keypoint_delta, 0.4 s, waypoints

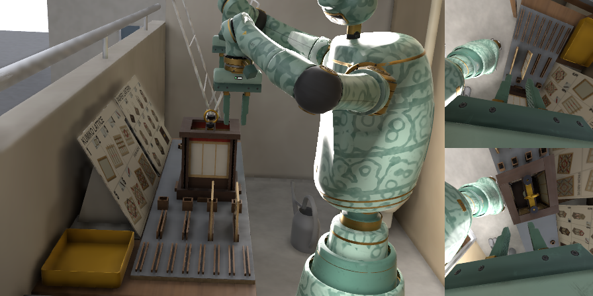R 36 290 1609, 0 100 0, -100 0 7, 38. L 45 331 1263, -1 100 1, -100 -1 -7, 30. Base. Camera 1415, 1 31 95, 100 -4 0

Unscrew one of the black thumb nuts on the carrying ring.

R490509499481500462518500539 L503504502499500504500500496 B500500500
